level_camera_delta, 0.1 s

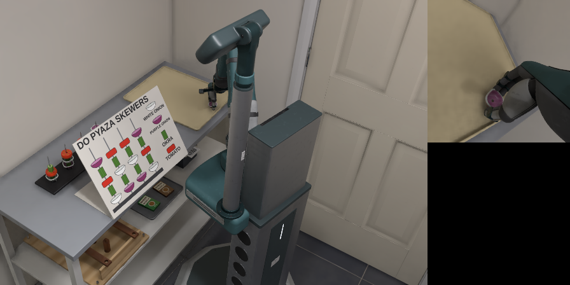R 59 1324 1762, 0 100 0, -15 0 99, 35, tips 15 20 125, 21 70 126, 5 71 125. Base. Camera 1345, 3 66 75, 100 -5 0

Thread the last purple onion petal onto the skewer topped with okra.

R500500500500500500499t500501499i500500499m500499501 B500500500
